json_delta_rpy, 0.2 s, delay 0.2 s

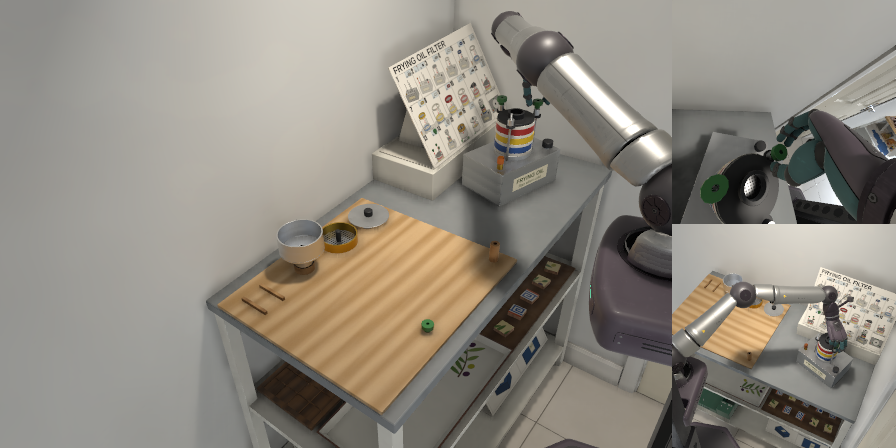R 354 -615 1115, 0 0 -100, -81 -58 0, 32, tips 15 23 125, 24 70 125, 7 70 125, -10 41 59, -22 41 53. Base. Camera 198 854 1769, 39 -71 -59, -90 -42 -8

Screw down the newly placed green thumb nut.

{"arm": {"position": {"x": -0.3, "y": 1.3, "z": -0.6}, "rotation": {"roll": 0.0, "pitch": 0.0, "yaw": 23.7}, "grip": 0.34, "little": {"little_x": -0.4, "little_y": 0.1, "little_z": 1.1}}}
